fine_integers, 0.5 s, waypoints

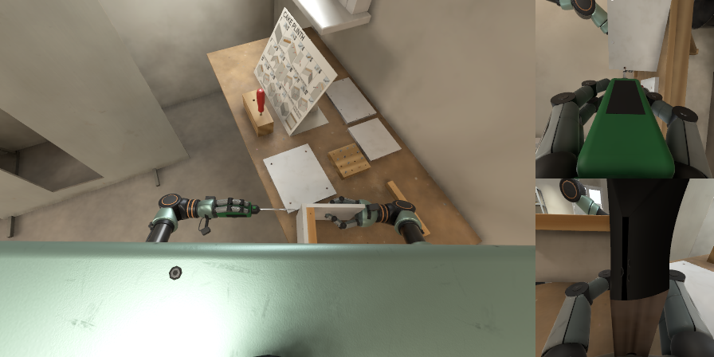R 322 -199 80, 1 100 0, 100 -1 8, 5, tips 0 -11 144, 12 13 146, -12 11 146. L 321 73 101, -2 -100 0, 0 0 -100, 35, tips 0 26 145, 12 -26 146, -12 -26 146. Base. Camera 113 0 786, 42 0 -91, 1 -100 0
32229,-19949,7980,-11774,-12567,-12743,543,0,-1055,14443,1152,1283,14643,-1151,1113,14606,32116,7294,10141,-238,-22117,22064,3485,0,2593,14474,1152,-2631,14607,-1152,-2573,14582,0,0,0

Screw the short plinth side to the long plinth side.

32018,-19971,7671,-11851,-12516,-12690,0,0,2096,12315,1151,-1491,13164,-1151,-1489,13110,32107,7080,10155,-241,-22140,22045,2032,0,-1617,12168,1152,356,13420,-1151,1212,12596,0,-4,-1
